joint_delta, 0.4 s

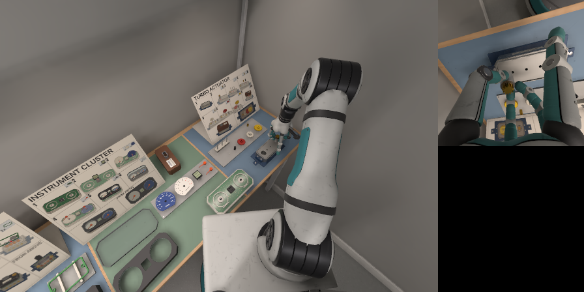R joints 19 50 93 0 37 -80, 601 -188 937, 0 0 -100, 48 88 0, 21, tips 0 -20 146, 95 -31 143, 9 13 145, -13 16 146, -92 -30 144. Torso joints 829. Camera 15 179 1763, 56 -5 -83, -9 -100 0

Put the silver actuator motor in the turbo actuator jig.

R485487546500468514485t499509496i505498497m498496497r506489494l500500500
